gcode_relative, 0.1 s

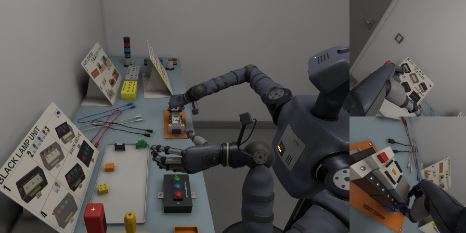R 481 -524 49, 1 -51 -86, 100 -1 1, 13, tips 13 27 124, 15 65 124, 6 45 63, -10 43 56, -22 41 51. L 531 114 348, 63 -76 -17, -76 -64 4, 96, tips 15 12 123, 21 -106 124, 4 -106 125, -13 -107 122, -28 -104 102. Base. Camera 566 624 753, -6 -84 -54, -100 4 5

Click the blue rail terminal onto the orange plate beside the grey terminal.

T1 G91 G1 X-0.2 Y0.3 Z2.8 A0.0 B0.0 C0.0 S0.0
